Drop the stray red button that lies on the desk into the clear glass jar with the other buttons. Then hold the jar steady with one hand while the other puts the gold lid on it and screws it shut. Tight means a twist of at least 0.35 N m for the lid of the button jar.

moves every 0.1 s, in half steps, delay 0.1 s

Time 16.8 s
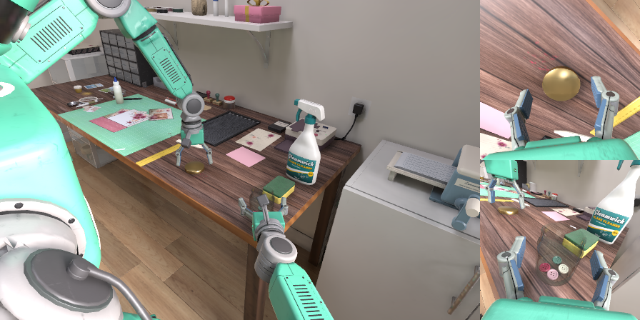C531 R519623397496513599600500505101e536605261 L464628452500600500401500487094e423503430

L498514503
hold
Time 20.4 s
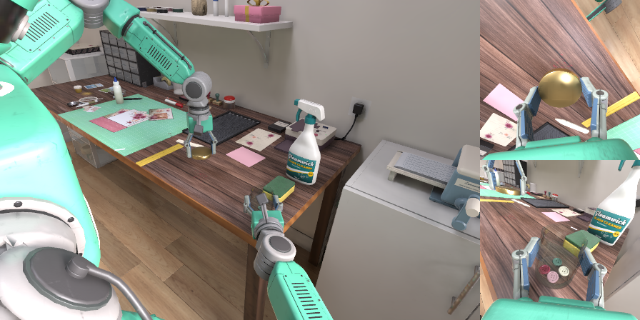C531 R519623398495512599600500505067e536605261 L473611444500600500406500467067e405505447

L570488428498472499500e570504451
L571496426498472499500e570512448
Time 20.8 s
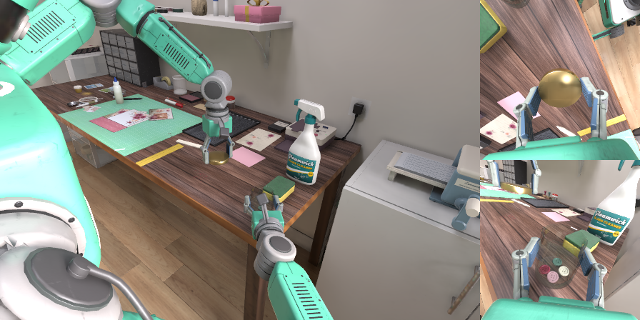C531 R519623398495512599600500505067e536605261 L488608428500600500414500449067e419504435

L569498427500474497500
L569500427498474499500
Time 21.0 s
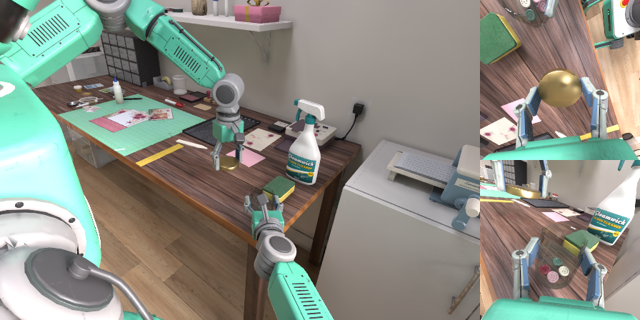C531 R519623398495512599600500505067e536605262 L498608418499600500421500438067e429507426

L570500428498474499500
L566502433501474498500e553536443
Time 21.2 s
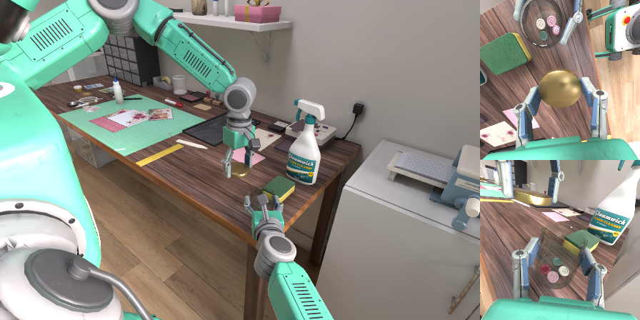C531 R519623398495512599600500505067e536605262 L506608411499600500428499431067e435510419

L552502444501478498500
L538500459500484497500
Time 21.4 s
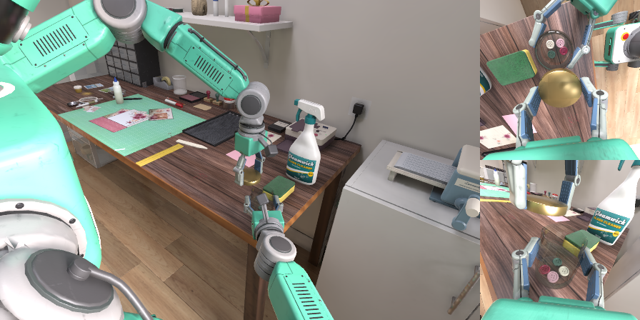C531 R519623398495512599600500505067e536605262 L513609403499600500434500425067e440513413

L525500472500492497500
L517498482498496499500
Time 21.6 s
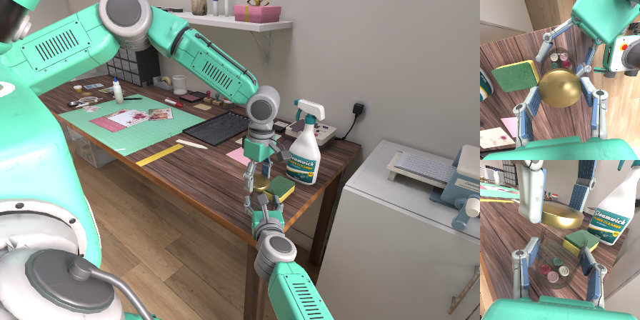C531 R519623398495512599600500505067e536605262 L517609399500600500438500421067e442515410

L507498491500498500500
L501498496
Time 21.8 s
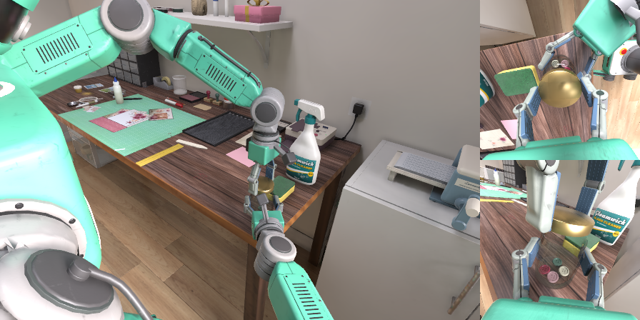C531 R519623398495512599600500505067e536605262 L519609398500600500439500421067e443516409

L498496499
hold
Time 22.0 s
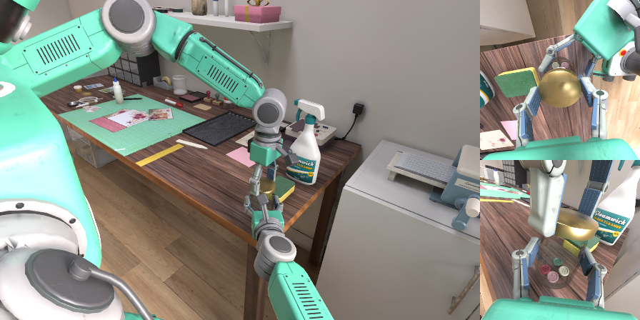C531 R519623398495512599600500505067e536605262 L519609397500600500439500421067e443516409

hold
L497506500
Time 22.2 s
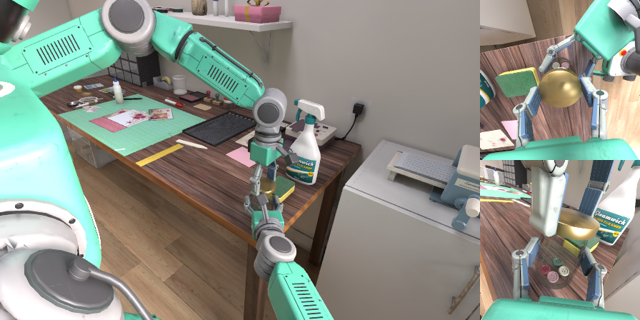C531 R519623398495512599600500505067e536605262 L519609397500600500439500421067e443516409

L497514500
L497518500
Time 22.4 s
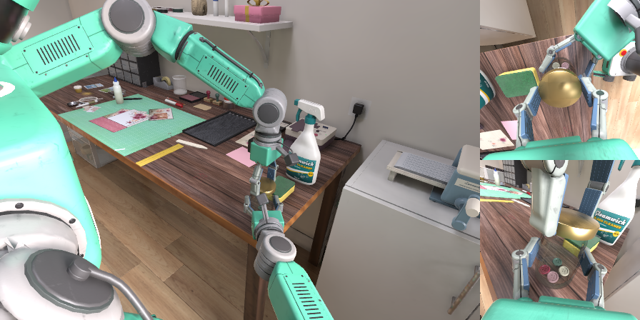C531 R519623398495512599600500505067e536605262 L519610397500600500439500421067e444517409

L499516502
L497512500
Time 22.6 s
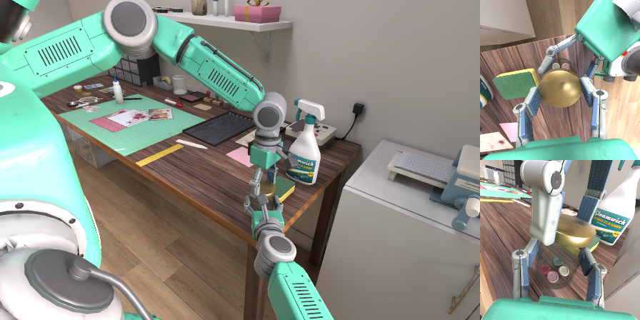C531 R519623398495512599600500505067e536605262 L519612398500600500439500421067e445518409

L497508498
L497504498
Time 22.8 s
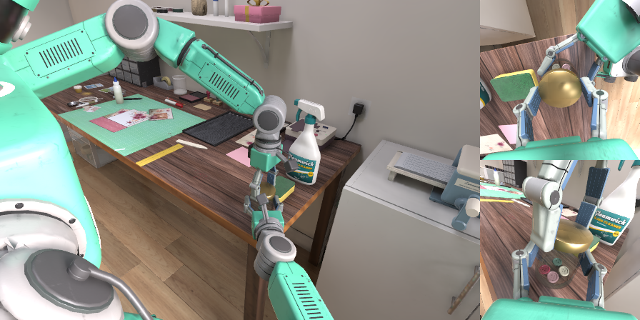C531 R519623398495512599600500505067e536605262 L519614398500600500439500421067e445519409

L497500500
hold
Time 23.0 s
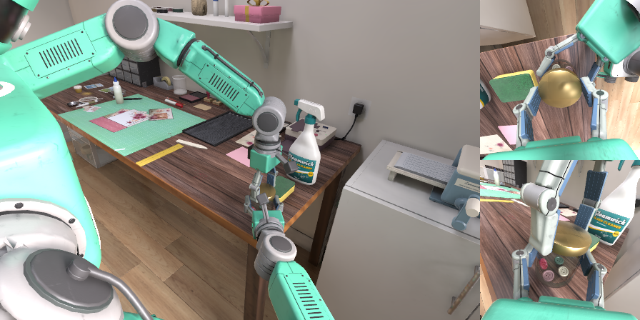C531 R519623398495512599600500505066e536605262 L519614397500600500439500421067e445519408

hold
L497500500500532500500e502518514
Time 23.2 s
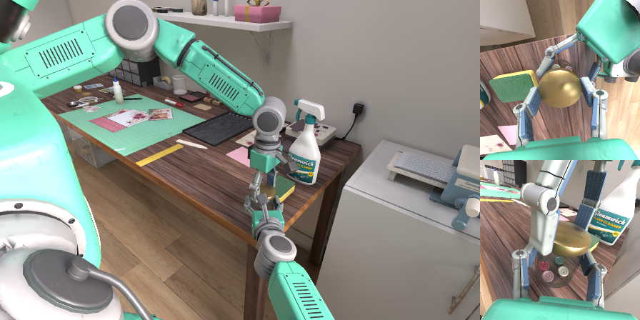C531 R519623398496513599600500505067e536605262 L519614397500600500439500421067e445519409

L497500500500566500500
L497500500500592500500
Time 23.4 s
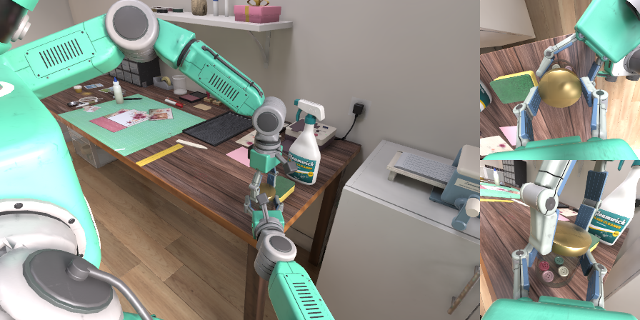C531 R519623398496512599600500505067e536605262 L519614397500600500433500426067e445520410

L497500500500604500500e500530526
L497500500500610500500
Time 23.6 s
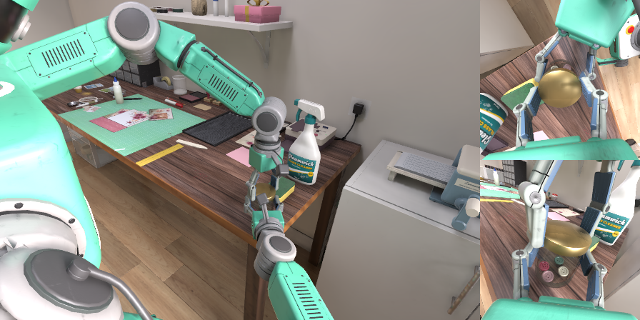C531 R519623398496512599600500504067e536605262 L519614397500600500408500460067e444522413

L499500502498612499500
L499500502498614499500e500530523
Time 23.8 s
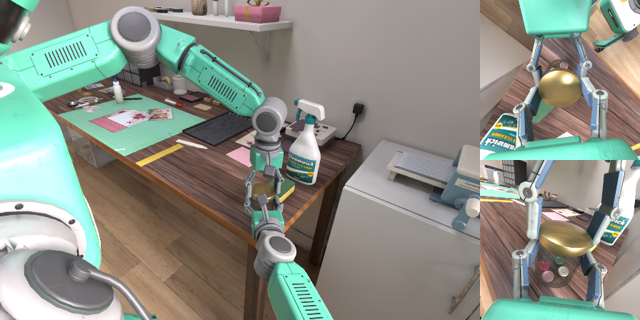C531 R519623398496512599600499504067e536605262 L519614397500600500401500489067e444523415

L499500502500614497500
L499500502500614497500e499528520
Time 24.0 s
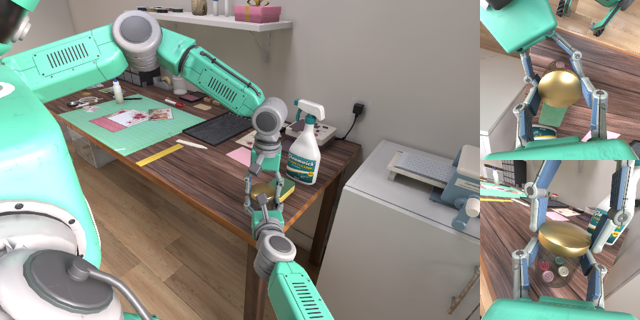C531 R519623398496513599600499504067e536605262 L519614397499600500408499539067e443527418

L499500502500614497500
L500500500500612497500e499530517
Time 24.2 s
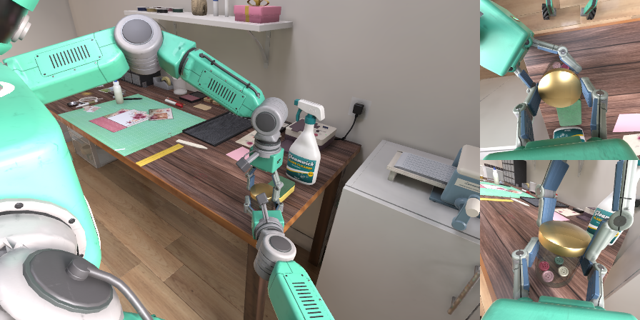C531 R519623398496513599600499504067e536605262 L519615397499600500432500573067e443529420

L498500499500612497500
L498500499500614497500
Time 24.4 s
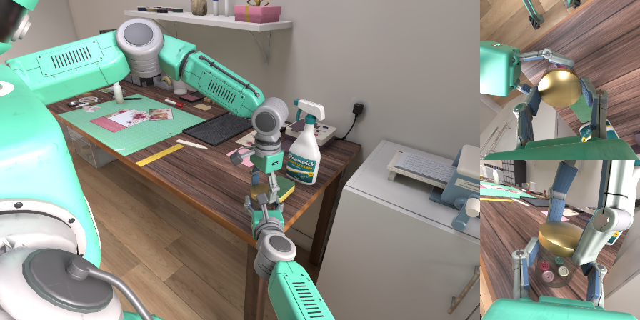C531 R519623398496513599600499504067e536605262 L519615397499600500466500594067e443531422

L498500499498614499500e501528511
L500500500498612499500
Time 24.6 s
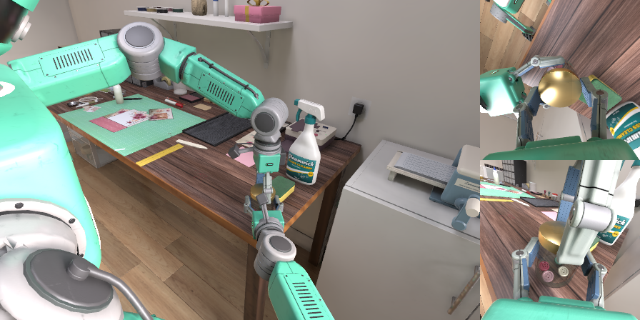C531 R519623398496513599600499504067e536605262 L519615397500600500496500600067e443531422

L499500502498612499500e500526510
L498500499498614499500
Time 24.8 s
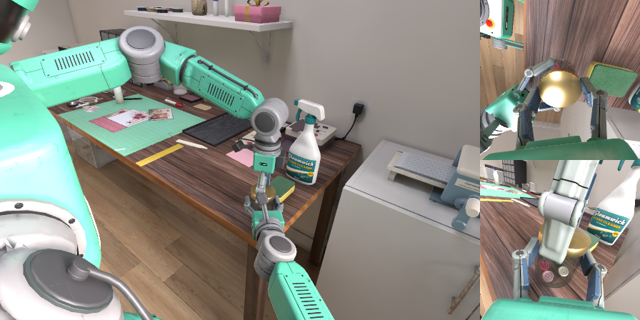C531 R519623398496513599600500504067e536605262 L519615397499600500545500589067e443535424

L498500499498614499500e501528508
L498500499498612499500
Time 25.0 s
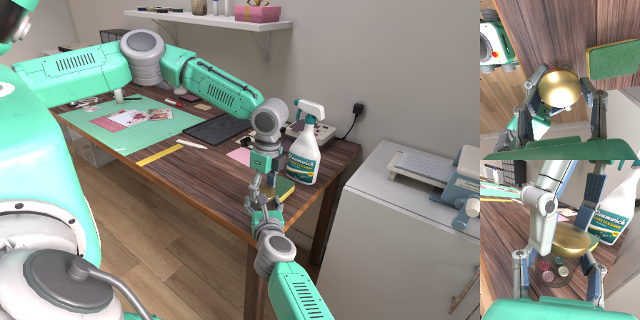C531 R519623398496513599600499504067e536605262 L519615397499600500577501563067e442537425

L499500502498614499500
L498500499500614497500e499522507
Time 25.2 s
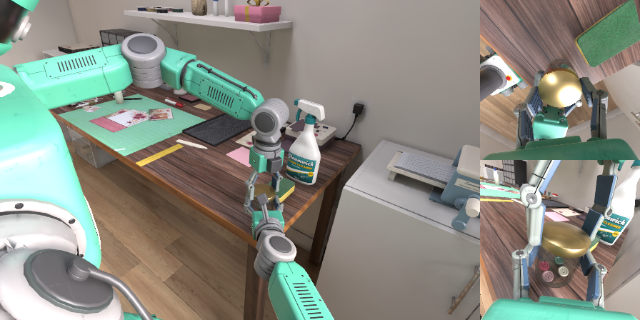C531 R519623398496513599600499504067e536605262 L519615397499600500596501527067e442538426

L498500499500612497500
L497500500498604499500
